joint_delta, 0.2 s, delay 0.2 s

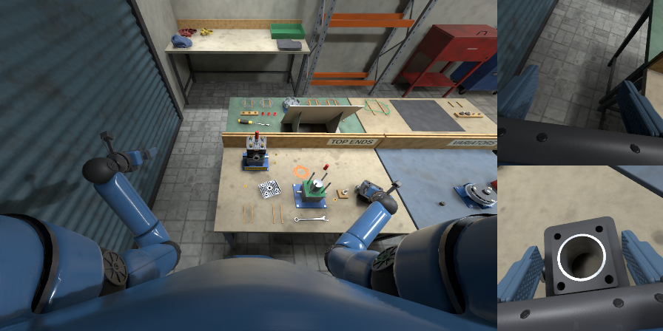R joints 52 10 82 16 -43 159, 475 -644 76, 61 -46 -64, -60 -80 0, 94. L joints 36 9 130 21 -90 162, 521 437 323, 78 12 -62, 15 -99 0, 94. Torso joints 788. Base. Head 0 56. Camera 101 0 852, 56 0 -83, 0 -100 0

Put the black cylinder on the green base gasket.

R500500500499499501435 B500500500 E500500
